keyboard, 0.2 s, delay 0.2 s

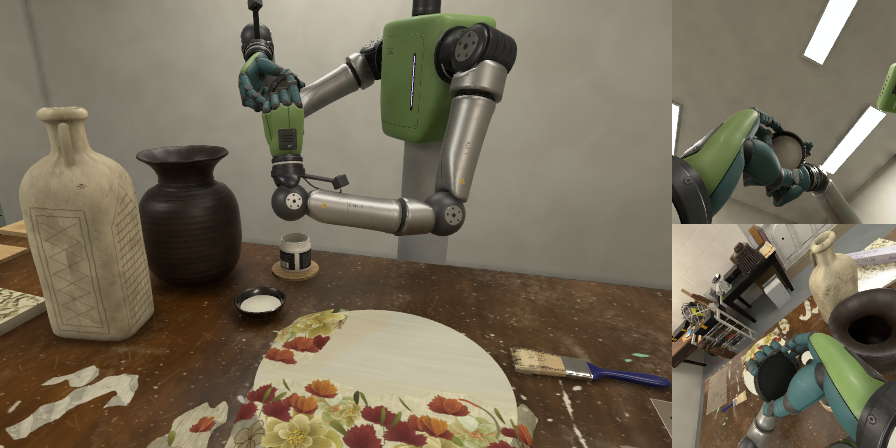R -111 50 882, 73 43 -54, -68 36 -64, 81, tips 15 -4 124, 24 95 125, 6 89 125, -10 40 66, -21 39 59. L -95 48 883, -18 -55 81, -9 83 55, 43, tips 17 -8 125, 15 -87 126, 6 -45 63, -10 -43 56, -22 -42 51. Camera 452, 0 35 94, 100 -1 0

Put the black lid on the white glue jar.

R> x10 middle 0 -3 0 L> x15
